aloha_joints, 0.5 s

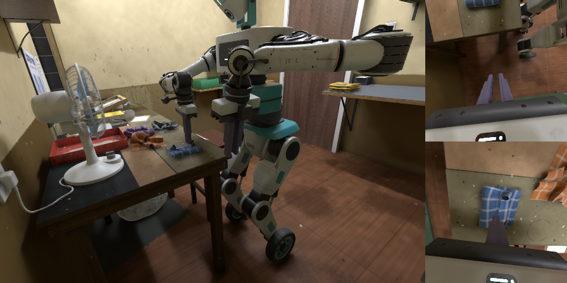R joints 66 17 -80 105 69 -102 88, 376 -33 806, 0 -6 -100, -6 -100 6, 0. L joints 75 74 -77 118 94 -83 -48, 383 296 872, 0 -19 -98, -100 0 0, 16. Torso joints 320. Base. Camera 714 744 1134, -47 -79 -38, -84 53 -6
[1.308, 1.300, -1.338, 2.052, 1.645, -1.455, -0.832, 0.13, 1.159, 0.290, -1.389, 1.825, 1.199, -1.783, 1.528, 0.00, 0.320, 0.000, 0.000, 0.000]

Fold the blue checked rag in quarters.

[1.308, 1.300, -1.338, 2.052, 1.646, -1.455, -0.833, 0.13, 1.173, 0.237, -1.392, 1.748, 1.190, -1.783, 1.506, 0.01, 0.320, 0.000, 0.000, 0.000]
